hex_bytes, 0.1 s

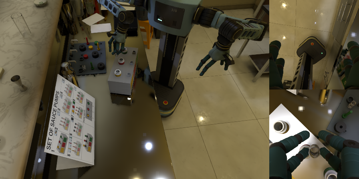R -128 773 885, -36 90 -25, -58 -1 81, 14, tips 18 -15 131, 19 15 131, -19 17 132, -19 -16 131. L 381 663 634, 0 100 0, -96 0 -27, 112, tips 19 66 131, 19 -66 131, -19 -66 131, -19 66 131. Base. Camera 1000, 0 80 60, 100 0 0

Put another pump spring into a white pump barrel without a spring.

7C57CA840800800800E048008008008008008008008008008008008008047FC802800800800000800800800800800800800800800800800800800800800
